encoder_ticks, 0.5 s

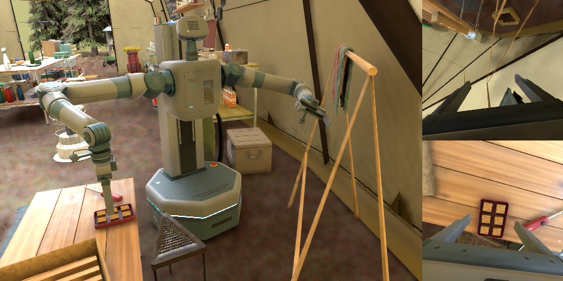R joints 29 93 -44 110 87 -75 -59, 411 -597 524, 0 0 -100, -98 21 0, 128. L joints 45 69 -55 120 -139 0 -120, 647 228 742, 70 -71 0, 63 62 -46, 128. Torso joints 350. Camera 1395 -799 1084, -78 52 -34, 57 82 -4
2378,3104,1542,3300,3034,1198,1379,128,2559,2838,1419,3410,470,2048,678,128,350

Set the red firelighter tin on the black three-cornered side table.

2378,3104,1542,3301,3033,1199,1380,128,2233,2787,1689,3340,542,1822,464,103,350
